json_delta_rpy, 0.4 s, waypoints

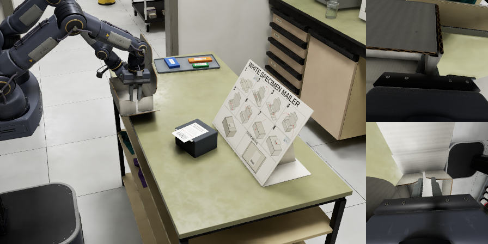R 552 -128 896, -10 0 -99, -99 -3 10, 21. L 582 92 843, 51 1 -86, -3 100 0, 10. Base. Camera 286 -1654 1740, 25 81 -53, 95 -30 0

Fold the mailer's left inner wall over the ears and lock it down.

{"right": {"position": {"x": 1.2, "y": -1.5, "z": 20.9}, "rotation": {"roll": -0.2, "pitch": 0.0, "yaw": -0.2}, "grip": 0.21}, "left": {"position": {"x": 2.4, "y": 0.3, "z": -5.8}, "rotation": {"roll": 0.0, "pitch": -1.6, "yaw": -0.5}, "grip": 0.00}, "base": {"forward": 0.0, "left": -0.1, "turn_left": -0.1}}
